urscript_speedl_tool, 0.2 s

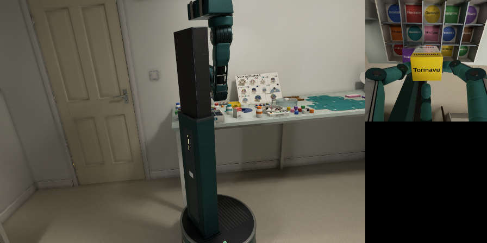R 110 370 1576, -1 100 0, 89 0 -46, 49, tips 0 -34 153, 32 18 153, -23 13 150. Base. Camera 1396, -3 31 95, 100 9 0

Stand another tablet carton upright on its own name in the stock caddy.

speedl(in_tool([0.069, 0.208, 0.057, 0.00, 0.00, 0.03]), a=5)
rq_move(197)
set_thumb([0.000, -0.005, 0.001])
set_index([0.010, 0.005, 0.002])
set_middle([-0.013, 0.002, 0.001])
set_base([0.000, 0.000, 0.00])
